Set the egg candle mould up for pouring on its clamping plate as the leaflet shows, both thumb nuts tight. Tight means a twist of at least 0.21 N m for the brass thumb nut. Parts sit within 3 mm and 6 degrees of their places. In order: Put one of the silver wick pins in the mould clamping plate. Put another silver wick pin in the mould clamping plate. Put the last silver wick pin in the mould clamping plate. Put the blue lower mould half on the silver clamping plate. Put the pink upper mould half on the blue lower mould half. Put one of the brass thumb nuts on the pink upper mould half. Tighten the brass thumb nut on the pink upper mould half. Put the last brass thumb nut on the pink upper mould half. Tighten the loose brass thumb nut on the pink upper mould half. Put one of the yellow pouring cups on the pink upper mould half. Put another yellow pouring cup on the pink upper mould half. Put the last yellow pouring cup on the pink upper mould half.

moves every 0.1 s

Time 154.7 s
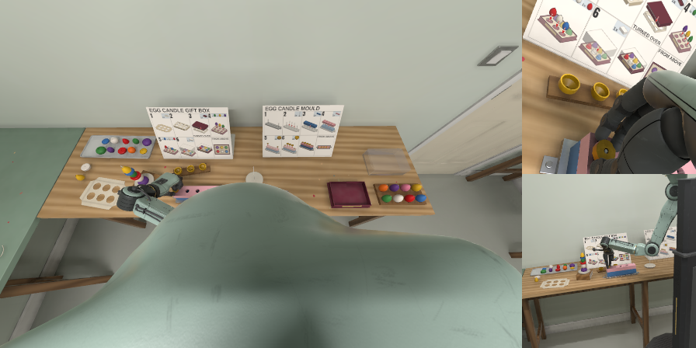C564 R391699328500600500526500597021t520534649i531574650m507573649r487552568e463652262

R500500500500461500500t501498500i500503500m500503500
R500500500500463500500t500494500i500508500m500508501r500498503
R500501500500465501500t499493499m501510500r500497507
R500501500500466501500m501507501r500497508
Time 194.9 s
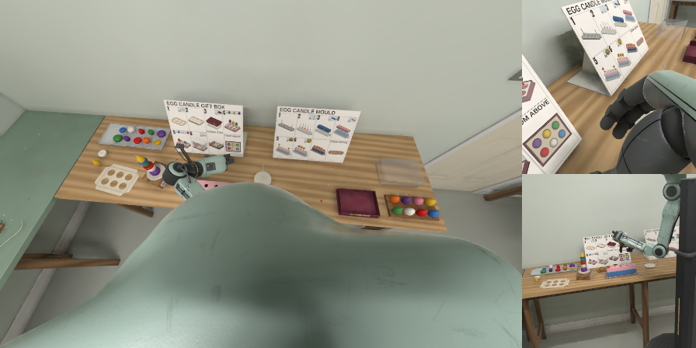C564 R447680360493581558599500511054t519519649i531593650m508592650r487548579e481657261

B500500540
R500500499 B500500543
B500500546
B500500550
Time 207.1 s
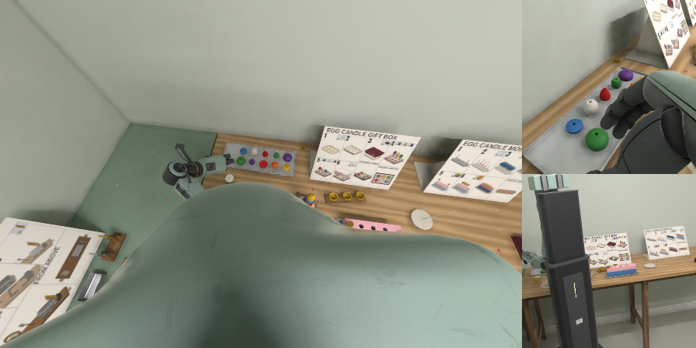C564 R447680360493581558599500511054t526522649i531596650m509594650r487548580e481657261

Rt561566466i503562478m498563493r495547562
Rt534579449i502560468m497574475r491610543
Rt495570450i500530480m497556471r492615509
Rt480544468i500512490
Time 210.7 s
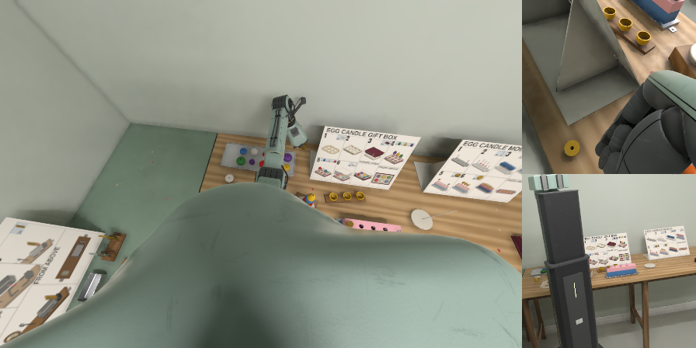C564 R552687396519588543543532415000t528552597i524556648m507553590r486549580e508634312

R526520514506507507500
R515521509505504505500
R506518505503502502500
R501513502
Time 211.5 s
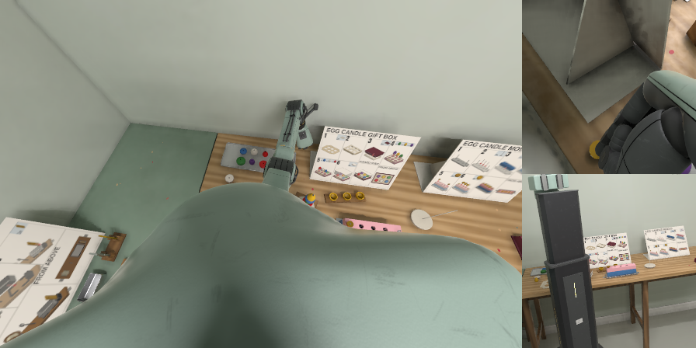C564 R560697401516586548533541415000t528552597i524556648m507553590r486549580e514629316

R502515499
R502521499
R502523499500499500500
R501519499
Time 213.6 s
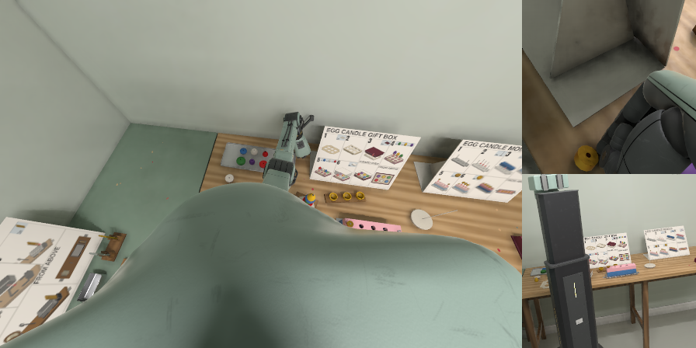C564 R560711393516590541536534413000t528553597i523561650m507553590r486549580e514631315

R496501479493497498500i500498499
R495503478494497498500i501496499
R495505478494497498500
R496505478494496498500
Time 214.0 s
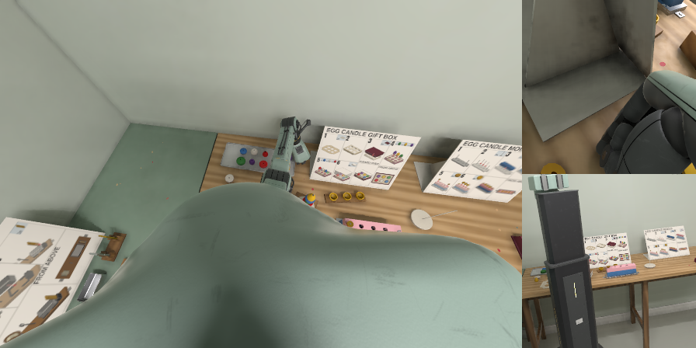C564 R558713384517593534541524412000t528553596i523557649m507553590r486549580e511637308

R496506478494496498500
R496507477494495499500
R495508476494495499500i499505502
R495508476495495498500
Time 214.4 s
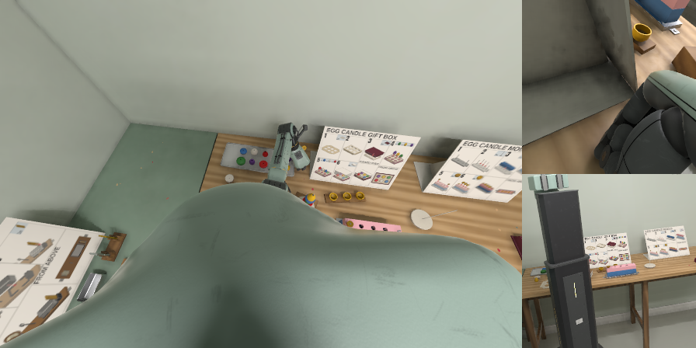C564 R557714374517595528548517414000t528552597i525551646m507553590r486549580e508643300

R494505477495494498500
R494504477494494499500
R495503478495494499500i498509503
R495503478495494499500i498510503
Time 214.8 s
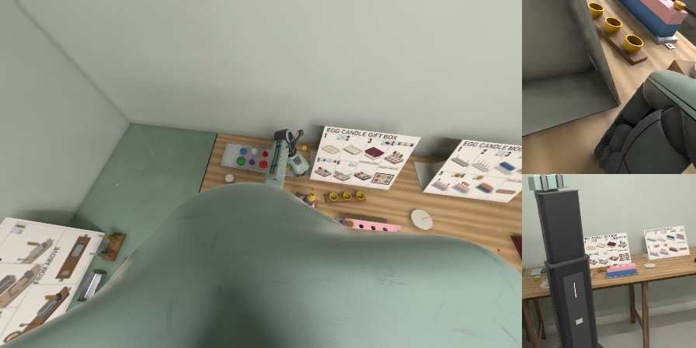C564 R554713365517596523556510418000t527552597i524553648m507553590r486549580e505648291

R495503478495493499500i498510503
R495503479496493498500
R495502479497493498500i498509503
R496502479497493499500i498509503
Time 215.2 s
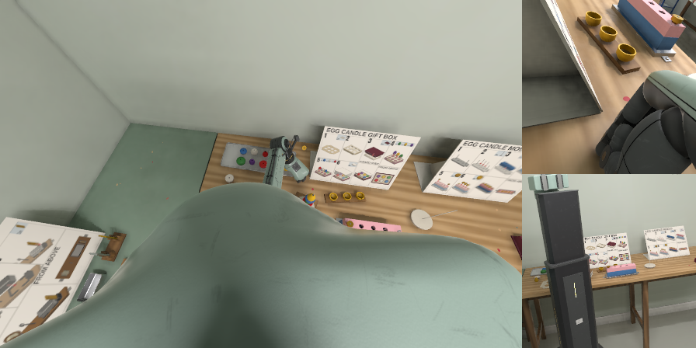C564 R552713355517596520565504424000t528552597i523557649m507553590r486549580e502653280

R496504480497493499500
R497505480497493499500
R497506480498493500500
R497506483498494500500
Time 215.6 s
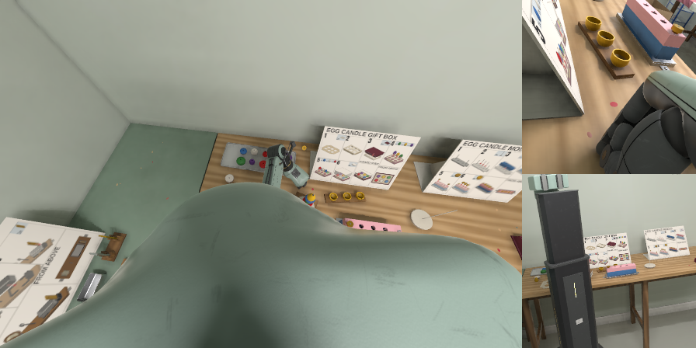C564 R551713347517597519573501432000t528553596i523558649m507553590r486549580e500656270

R497504487498495500500i498507502
R498504493
R499504497
hold
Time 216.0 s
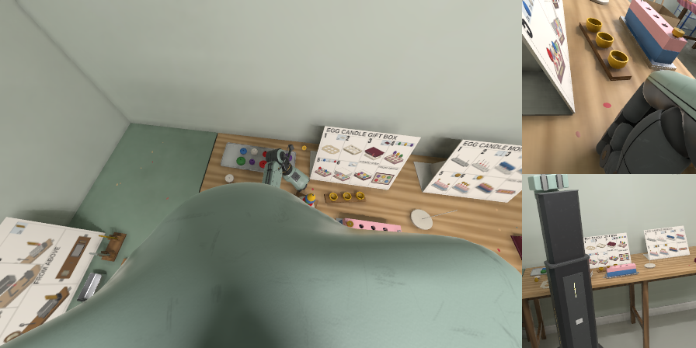C564 R550713344516597519576500435000t528553596i523559649m507553590r486549580e499657266

Ri498505501
R499503499
R499497499i499504501
R499488502500500500500i499503501
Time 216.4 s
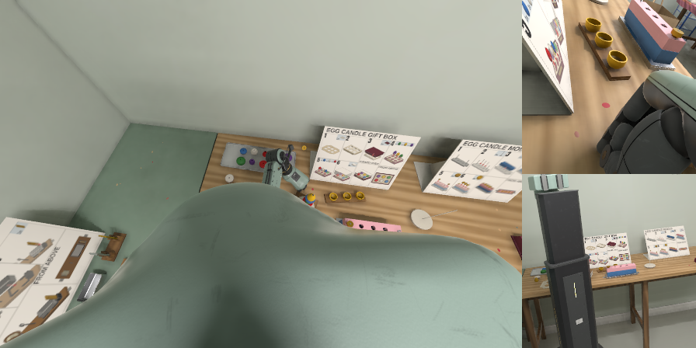C564 R550712343516597518576500435000t528553596i522562650m507553590r486549580e499657265

R500477508502499498500i500499500
R499471514503498497500i501496499
R497472525505498496500i501495499
R496476536507497495500
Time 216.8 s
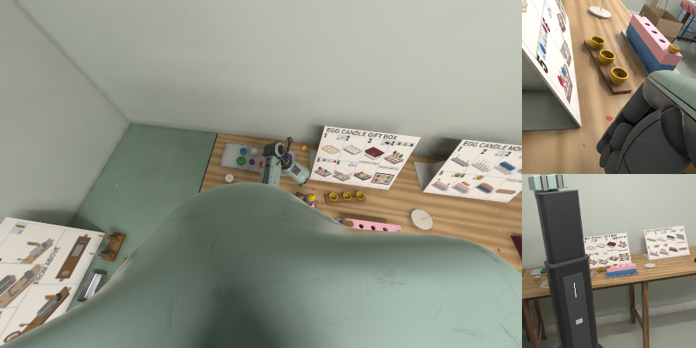C564 R549700350519595523577500437000t528553596i523560650m507553590r486549580e499656269

R496483544509495493500
R498490548510494492500
R501498549510493493500
R505504548509493494500
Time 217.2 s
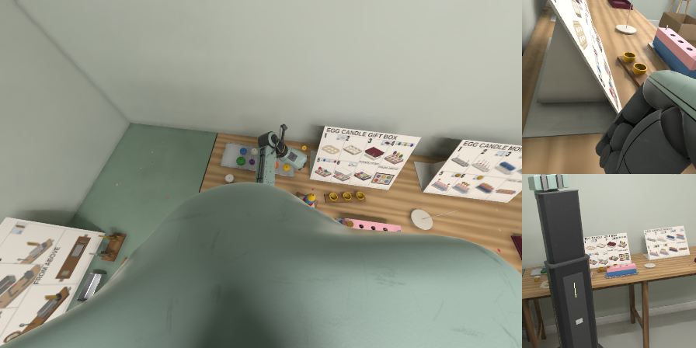C564 R549695371527589538582499443000t528553596i523557649m507553590r486549580e499654279

R509508541508492496500
R510510534507492497500
R509509524506494497500
R507507516504496498500
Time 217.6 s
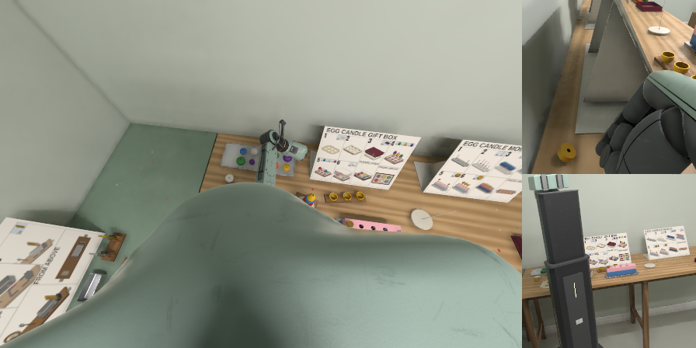C564 R553699387527583549588499452000t528553597i523557649m507553590r486549580e499651285

R504504508
hold
R500501499501500500500
hold
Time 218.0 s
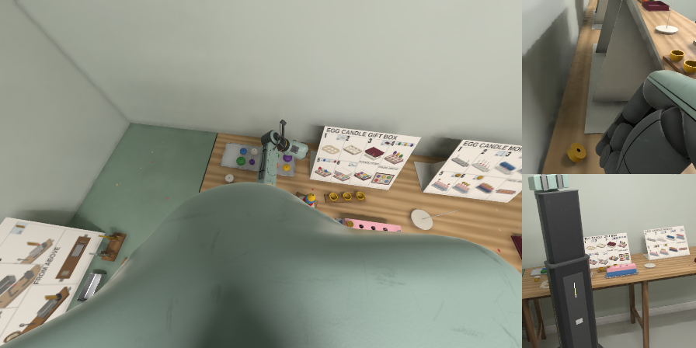C564 R554700390527582551589500453000t528553597i523557649m507553590r486549580e500651286

hold
hold
Rt499501506i498511503
Rt497491534i497530505
Rt494462551i496552503
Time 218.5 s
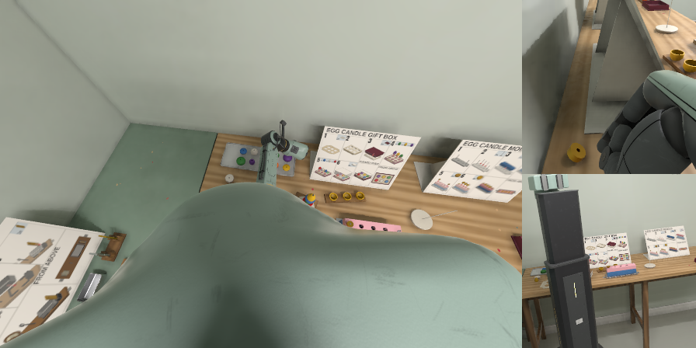C564 R554700390527582551589500453000t527553606i522567652m507553590r486549580e500651286

Rt493440543i498551499
Rt495444520
Rt498471503
Rt500488498i500511497
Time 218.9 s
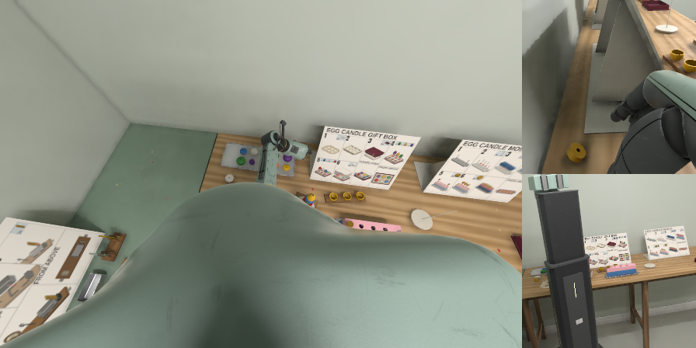C564 R554700390527582551589500453074t520492649i520617651m507553590r486549580e500651286

Rt500495499
hold
hold
R500498502499498501500t500504501i500496501
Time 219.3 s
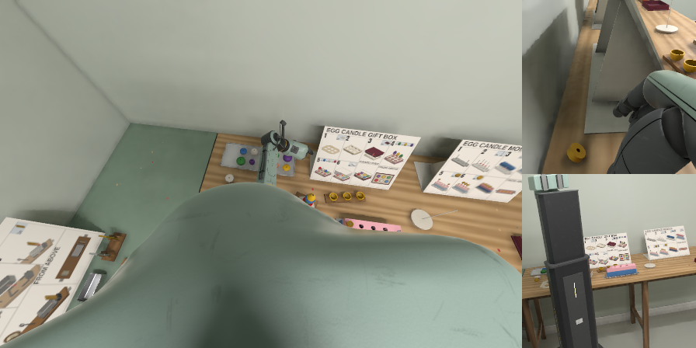C564 R554700390527582551589500453082t520488648i520624649m507553590r486549580e500651286

R500496504497495501500t500508501i500492501
R499495507496493502500t500511501i500489501
R498495509494491503500t500511500i500492499
R497494512492489503500t500511500
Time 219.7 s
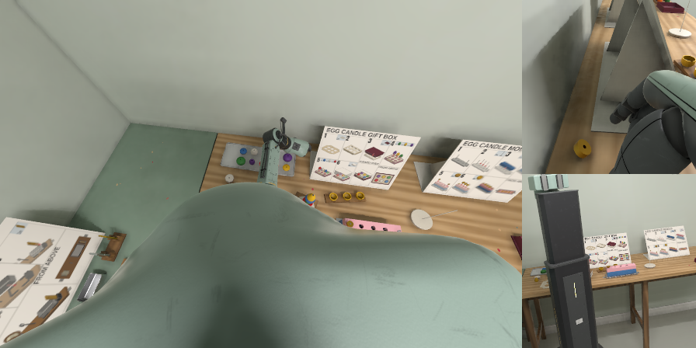C564 R553698392519586548593500463064t520499649i520611651m507553590r486549580e501650288

R496495515491487503500t500511500i500495499
R496497517490486503500t500511500i500493500
R497499516489486503500t500511500i500490500
R503499515489487502500t500510500i500489500
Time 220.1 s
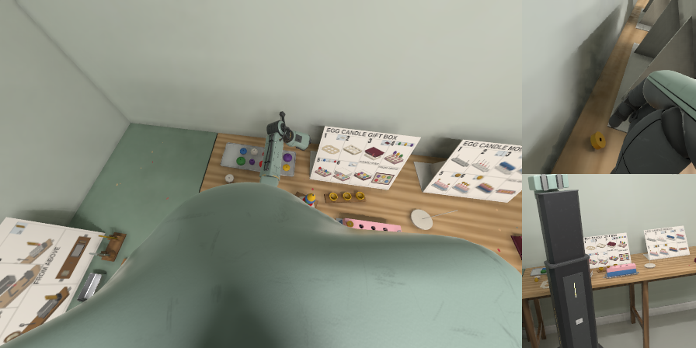C564 R551697399506593537599500483047t520512649i520603650m507553590r486549580e503647294

R511501513489487501500t500510500i500489500
R518505510490487501500t500509500i500489500
R521508506491487501500t500501500i500497500m500500499r500500499
R520510499495488500500t500508499i501490499m500500497r500500497
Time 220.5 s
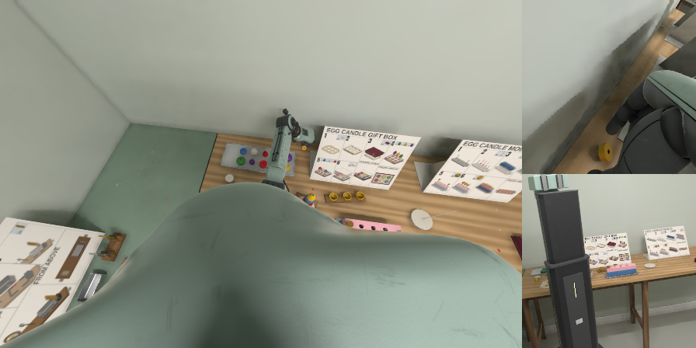C564 R557700403499598521600500503031t520522649i520591650m507553590r486549580e508642301

R517511494498490499500t499499500i499498500m501500500r500499500
R512510492500492499500i500499500m500500501r500500501
R507507493501495500500t500507499i500493499m500500499r500500499
R503504496501497500500t500501500i499500500m500500501r500500501
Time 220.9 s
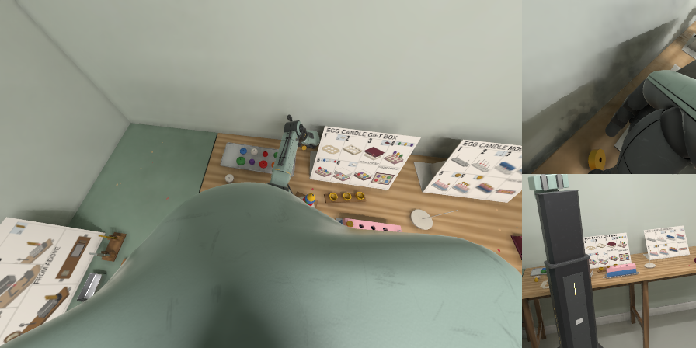C564 R563704400497598519599500516028t519523649i520588650m508553589r486548579e511644298

Ri499501500
Rr500500501
hold
Rt500502500i500499500
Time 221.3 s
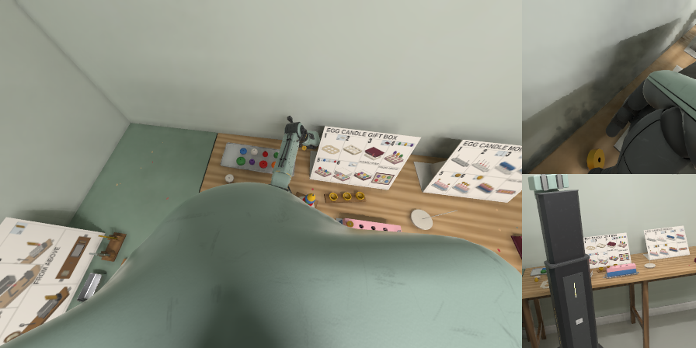C564 R563704400497598520599500517027t519524649i519589650m508553590r486548580e511644297

R500504500500500501500
R501510500t501506499i501495499m500500498r500500498
R501513500499501502500t500501500i500498500m499500500r500500501
R500514500t500502500i500499500r500500501
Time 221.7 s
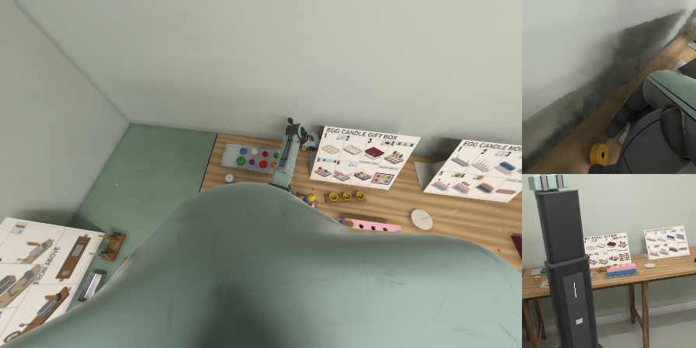C564 R563709400495598519599502516022t520528648i520586649m508552589r486548579e511644298

R500511501500500501500t500505499i500496500m500500498r500500498
R500508500t500499500i500501500m500500501r501500500
Rt500502500i500497500m501500500r500500499
Rt500496501i500501501m500500502r500500502
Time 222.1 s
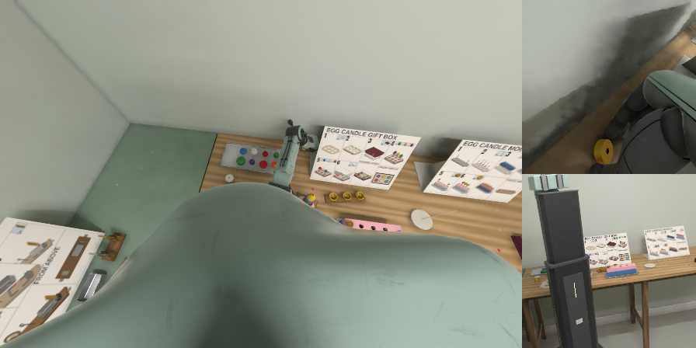C564 R563711400494598519599503516020t520529648i520585650m508552589r487548579e512643299

R500500500
Rt500501500i500499500r500500501
Rt500505500i500495500
Ri500494500
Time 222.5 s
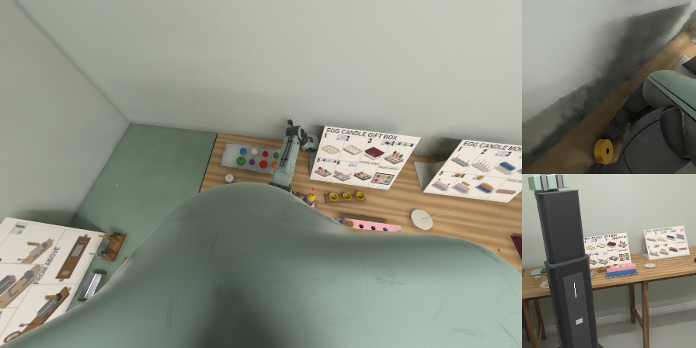C564 R563712400494598519599503516018t520531649i520583650m508552590r487548580e512643299

Rt500505500i500495500
Rt500504500i501494500
Rt500504500i501494500
Rt500504500i501494500
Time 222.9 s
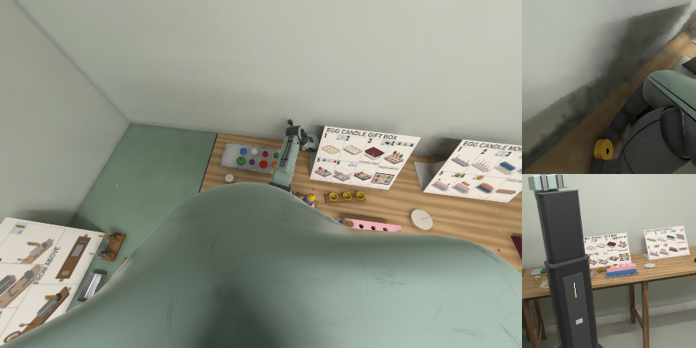C564 R563712400494598519599503516011t520535649i521577651m508552590r487548580e512643299

Rt500501499i500498499
Rt500505498i500495498m500500498r500500498
Rt501507498i501492498m500499496r500500496
hold
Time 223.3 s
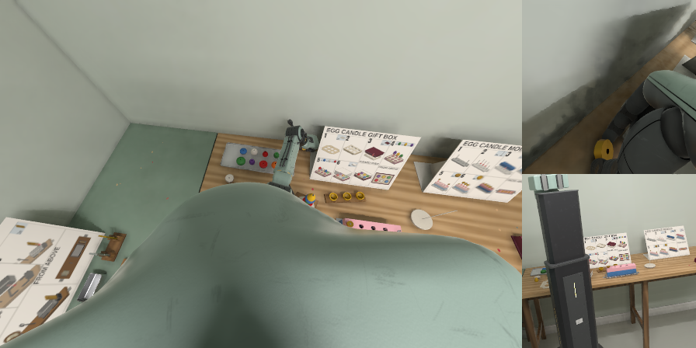C564 R563712400494598519599503516010t520535648i521576650m508552587r487548577e512643299

Ri501493498m500500496r500500496
Rm500500496r500500497
Rt500507498m500500496r500500497
Rm500500496r500500497
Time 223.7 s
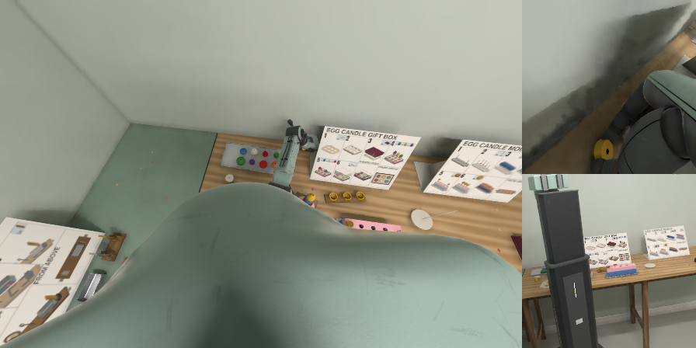C564 R563712400494598519599503516010t520535648i521576650m508552582r487548573e512643299

hold
R500498500m500500496r500501497
R500496500
R500493500t501507499m500500497r500501497
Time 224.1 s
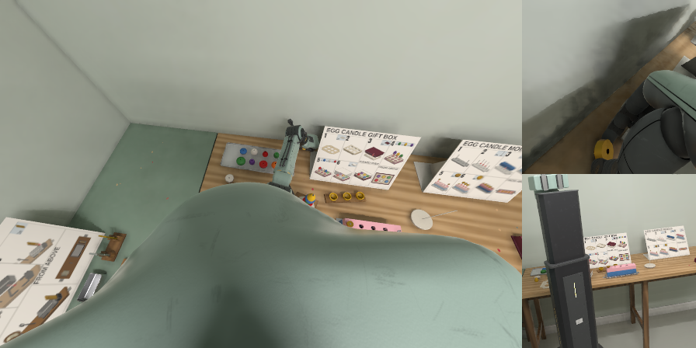C564 R563710400494598519599503516010t519535648i521576650m508552578r487549570e512643299

R500490500
R500487499m500501498r500501498
R500485500
R500488500
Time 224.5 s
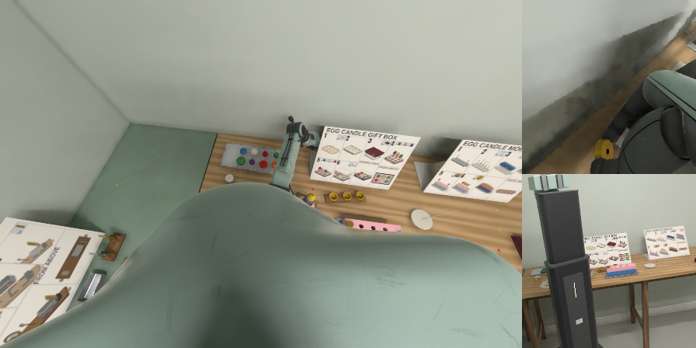C564 R563705400494598519599503516010t519535648i521576650m508553576r487550568e512644298

Rm500501499r500501499
R499499500
hold
hold
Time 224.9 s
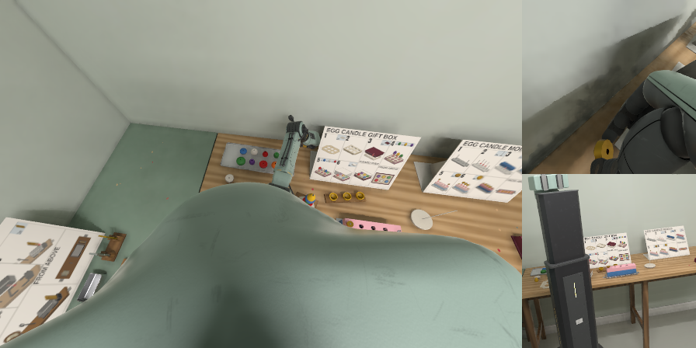C564 R563704400494598519599503516011t519535648i521576650m508554575r487551567e512644298

R495494501
R488488503499501500500
R478485503498501499500
R470483501497501499500
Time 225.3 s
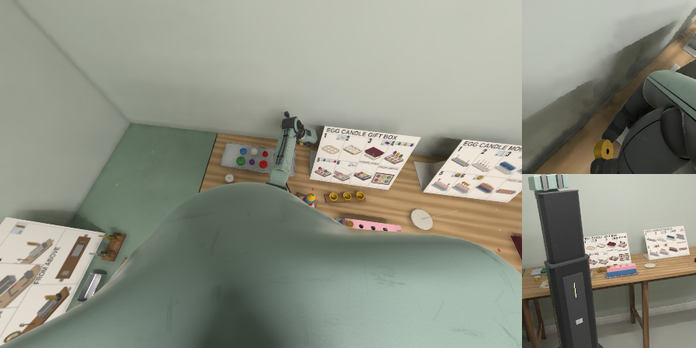C564 R556699401495598517599502515011t520535648i521576650m508554575r487551567e509644298

R466481493
R468478485
R475478474501499501500
R482478467503498501500
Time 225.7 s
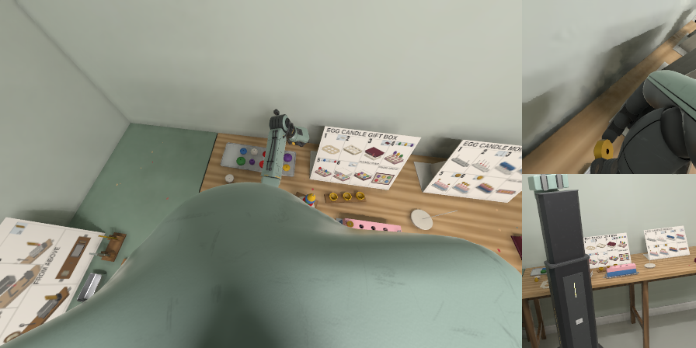C564 R544689392495598518599502515011t520535648i521576650m508554575r487551567e503648292

R489479461503497501500
R496479457502496501500
R503479455501495501500
R509480453501493500500
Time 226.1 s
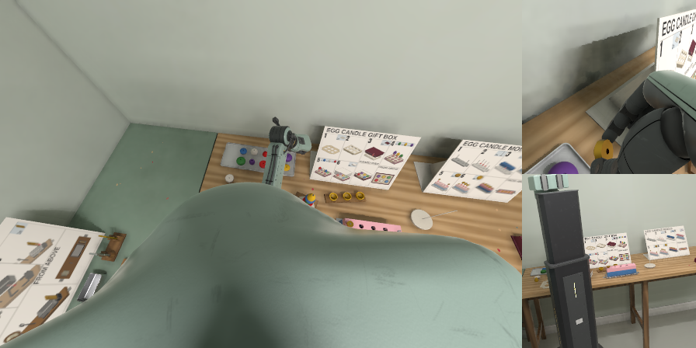C564 R542679374493597522597502522011t520535649i521576650m508554575r487551567e501655274

R516482451499492500500
R522485453497490500500
R528487456496489499500
R532489458494489498500
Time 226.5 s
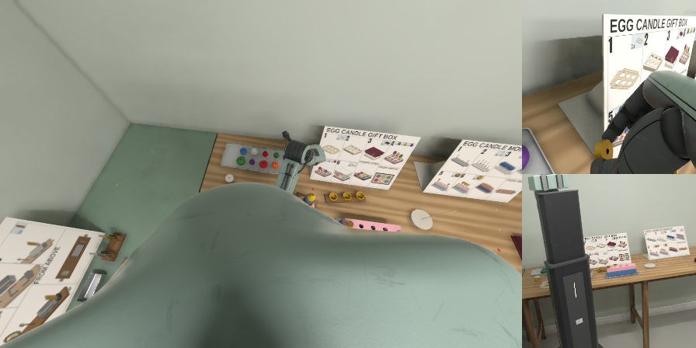C564 R553673353491598517593502537011t520535649i521576650m508554575r487551567e501658260

R535491460493488497500
R537493462493488496500
R539494463493488496500
R540495464492487495500
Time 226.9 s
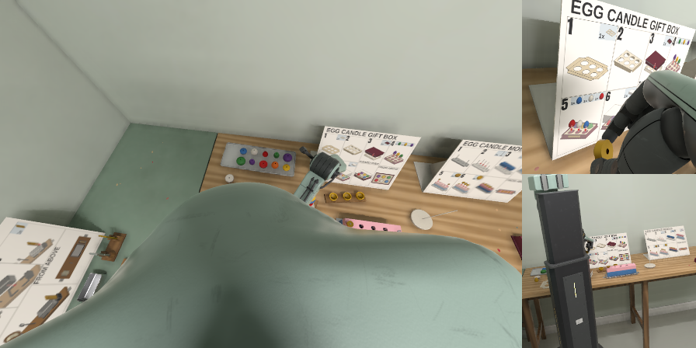C564 R570670336494600505584502554011t520535649i521576650m508554575r487551567e503658256

R540497466492487494500
R541498467492487494500
R541499468493487494500
R541499469493487493500
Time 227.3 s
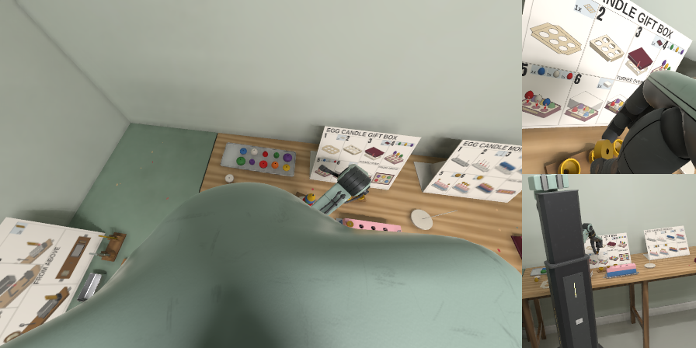C564 R588669321503600494571502570011t520535649i521576650m508554575r487551567e509657257

R542501469493487492500
R543501469493487492500
R543503469494487492500
R543503470494487491500
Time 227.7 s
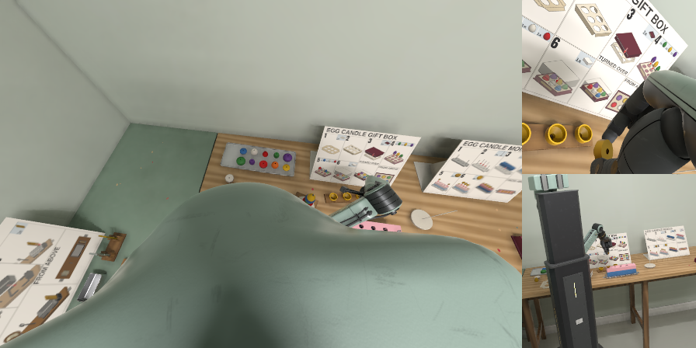C564 R608670307517598487556502583011t520535649i521576650m508554575r487551567e516656257

R542505470494487491500
R542505470495487491500
R543507470496486491500
R543508470497486491500
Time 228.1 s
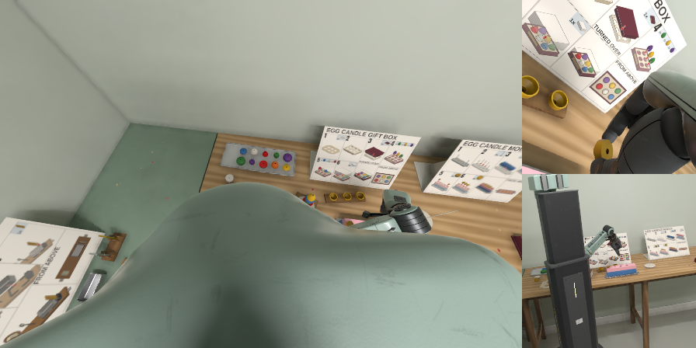C564 R628673293532593486537502593011t520535649i521576650m508554575r487551567e525654254

R542510471497487490500
R540513473498488491500
R536516476498489492500
R528518481499491494500
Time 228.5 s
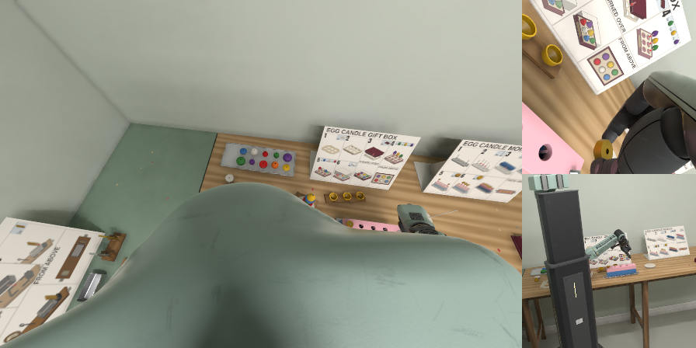C564 R645679282546588490520501598011t520535649i521576650m508554575r487551567e535651251

R519519487499494496500
R510517494500497497500
R503512498500499498500
hold
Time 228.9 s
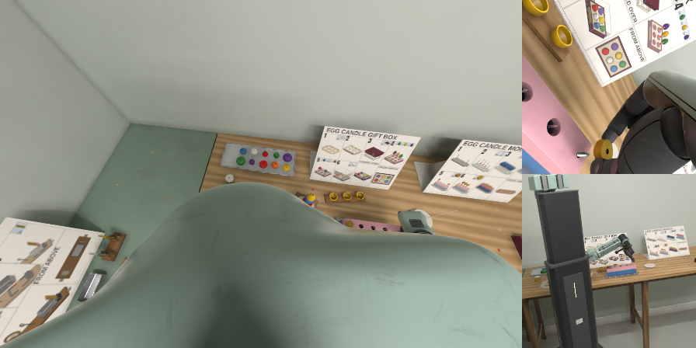C564 R650686279549587492515501599011t520535649i521576650m508554575r487551567e537650249

hold
hold
hold
R499501499
R499502498
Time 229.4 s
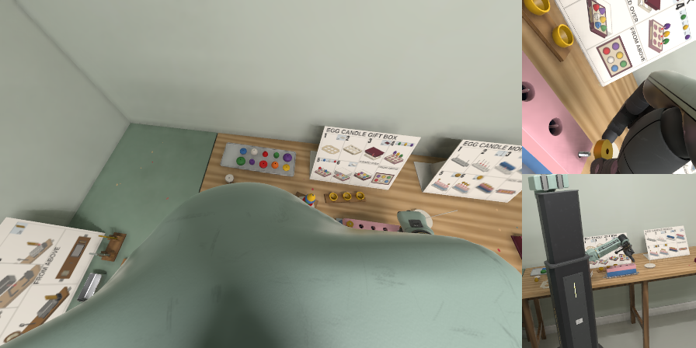C564 R649686279549587492516501599011t520535649i521576650m508554575r487551567e537650249

R498502496
R498502497t502508498i501494499
R499503499
R500504500
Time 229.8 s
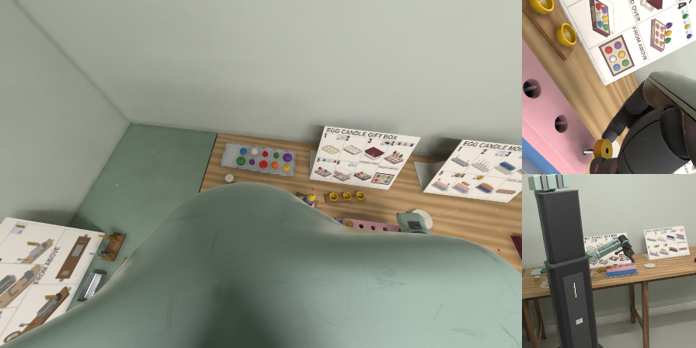C564 R649687278549587492516501599010t521536648i521576650m508554575r487551567e536650249

R500504500
R500503500
R499504500
R499504501
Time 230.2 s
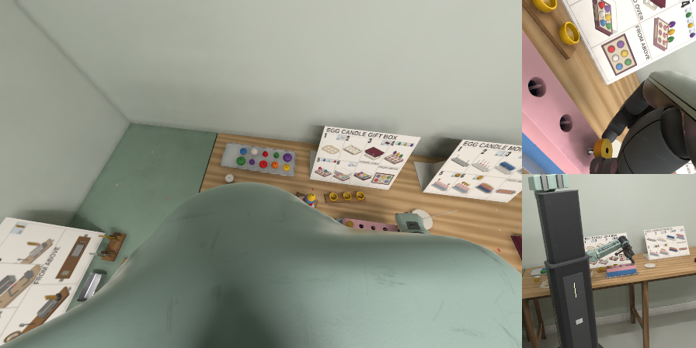C564 R649689278549587492516501599010t521536648i521577650m508554575r487551567e536650249

R500503501
R500503500
R500504500t500507499i501493498
R500504501
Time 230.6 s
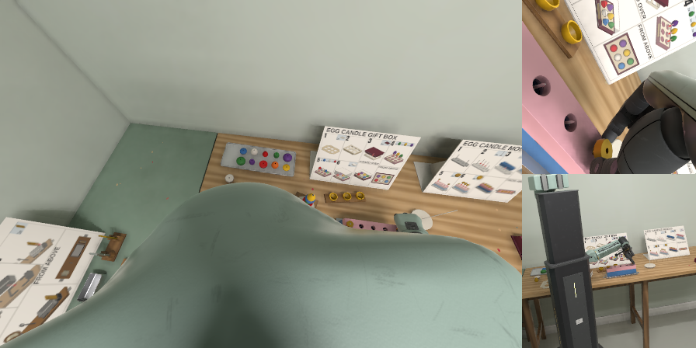C564 R649691278549587492516501599010t521535649i521576650m508554575r487551567e536650248

R500503501
R500504500
R500500500
hold
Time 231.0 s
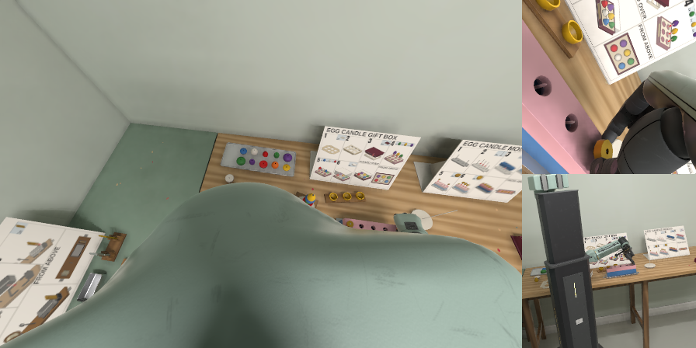C564 R649691278549587492516501599011t520535649i521576650m508554575r487551567e536651249

hold
hold
hold
hold
Rt500505499i500496499
